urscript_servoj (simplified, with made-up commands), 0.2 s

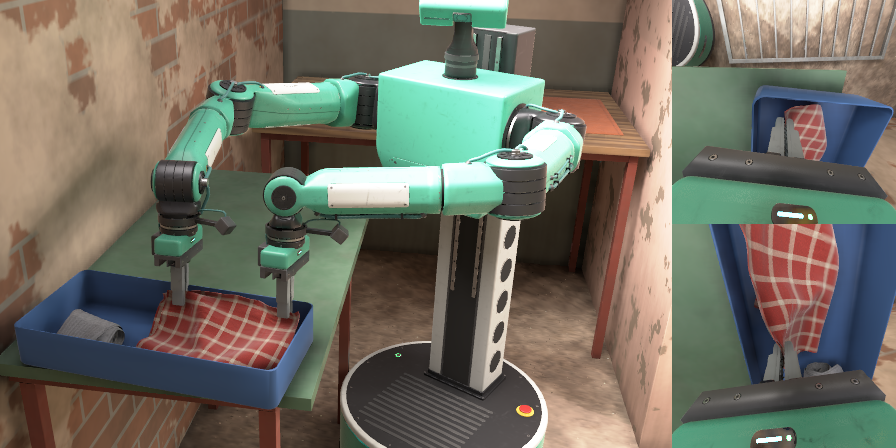R joints 99 13 -106 51 -76 76 -83, 804 -109 80, 13 7 -99, 87 48 15, 4. L joints 96 16 -97 71 -90 86 166, 718 61 80, 11 6 -99, 93 35 13, 2. Torso joints 524. Base. Camera 1531 806 731, -72 -56 -41, -62 78 2
right: servoj([1.7208, 0.2314, -1.8417, 0.8863, -1.3315, 1.3319, -1.4448])
right: rq_move(247)
left: servoj([1.6834, 0.2717, -1.6903, 1.2356, -1.5738, 1.5067, 2.8916])
left: rq_move(251)
set_torso([0.524])
set_base([0.000, 0.000, 0.0000])

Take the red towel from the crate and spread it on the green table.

right: servoj([1.7318, 0.2208, -1.8338, 0.8622, -1.3253, 1.3521, -1.4572])
right: rq_move(251)
left: servoj([1.6983, 0.2678, -1.6860, 1.2287, -1.5685, 1.5242, 2.8857])
left: rq_move(255)
set_base([0.000, 0.000, 0.0004])
